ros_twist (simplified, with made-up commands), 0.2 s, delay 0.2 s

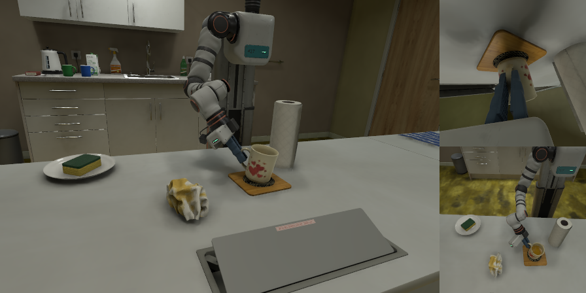R 472 -218 71, 38 51 -78, -80 60 0, 9. Camera 1125 -567 346, -88 36 -32, 37 93 5

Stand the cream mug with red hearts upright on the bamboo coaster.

twist: {linear: {x: 0.000, y: 0.000, z: 0.000}, angular: {x: 0.00, y: 0.00, z: 0.00}}
gripper: {position: 0.000}
